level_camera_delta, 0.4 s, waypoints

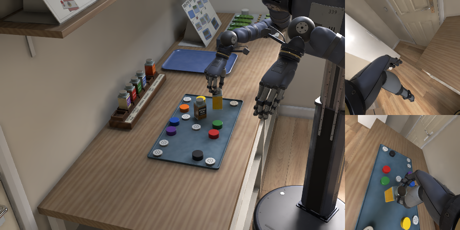R 142 872 1535, 0 100 0, -66 0 -75, 28, tips 15 26 124, 24 69 125, 6 69 125, -10 41 56, -22 41 51. L 241 617 980, 0 100 0, 72 0 70, 96, tips 15 12 123, 21 -106 124, 4 -106 125, -13 -107 122, -28 -104 102. Base. Camera 1882, -4 54 84, 100 7 0

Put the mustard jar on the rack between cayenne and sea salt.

R492460508501501500486t501516496i499492498m500493497r500501499l501499501 L501500499 B500500500
